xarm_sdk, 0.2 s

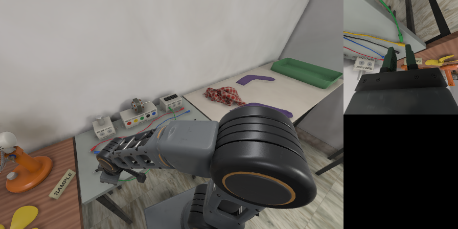R 298 267 77, 21 27 -94, -89 45 -6, 24. Base. Camera 17 137 589, 69 -26 -68, -36 -93 0
arm.set_servo_cartesian([297.8, 267.0, 76.9, -176.2, 19.7, -115.7])
arm.set_gripper_position(217)
base.move(0.0, 0.0, 0.0)

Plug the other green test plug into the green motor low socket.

arm.set_servo_cartesian([301.4, 269.7, 58.9, -177.5, 14.2, -116.1])
base.move(0.1, 0.0, 0.0)
